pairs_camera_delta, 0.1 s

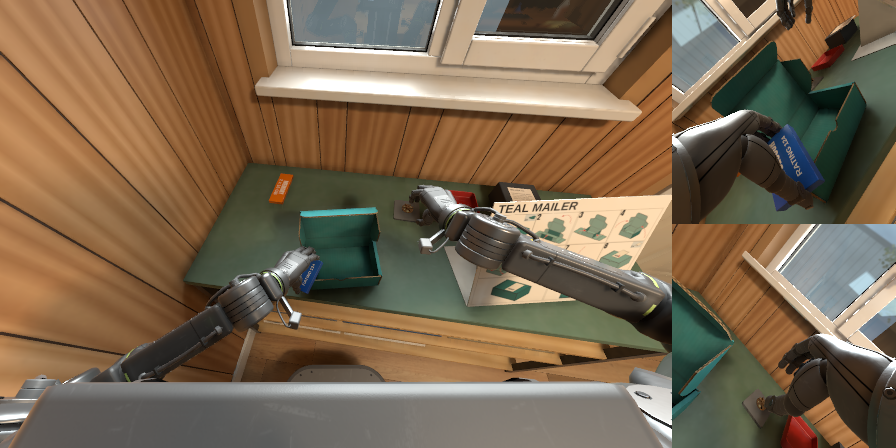R 191 -32 551, -8 19 98, -16 -97 18, 39, tips 12 13 104, 18 65 105, 3 65 105, -10 66 102, -23 67 92. L -72 122 574, 13 38 91, -44 85 -29, 80, tips 13 8 104, 18 -85 105, 4 -85 106, -11 -85 102, -23 -80 90. Base. Head 0 54. Camera 655, 0 -59 -81

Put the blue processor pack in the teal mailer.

R: position x=+0 y=+0 z=+0 thumb thumb_x=+0 thumb_y=+0 thumb_z=+0 little little_x=+1 little_y=-1 little_z=-1 | L: position x=+48 y=-8 z=+1 rotation rx=+4.9 ry=+8.5 rz=+7.4 grip=-15 thumb thumb_x=+0 thumb_y=-30 thumb_z=+2 index index_x=-1 index_y=+18 index_z=+2 middle middle_x=+0 middle_y=+9 middle_z=+1 ring ring_x=+0 ring_y=+6 ring_z=+1 little little_x=+0 little_y=+1 little_z=+0 | base forward=+0 left=+0 turn_left=+0.0 | head pan=+0.1 tilt=+0.0
